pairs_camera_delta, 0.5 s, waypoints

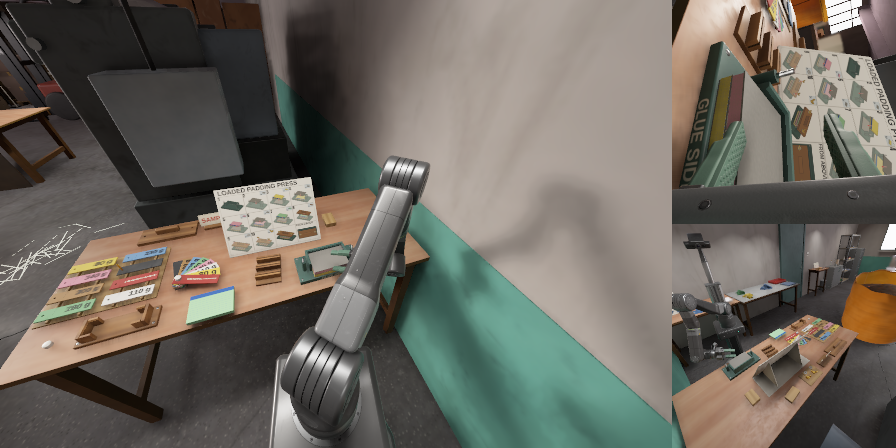R -3 143 872, -95 -3 30, -10 -90 -42, 63. Base. Camera 763, 0 -77 -64

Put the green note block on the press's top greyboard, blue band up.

position x=-35 y=-31 z=-52 rotation rx=-5.8 ry=+2.2 rz=-1.7 grip=+40
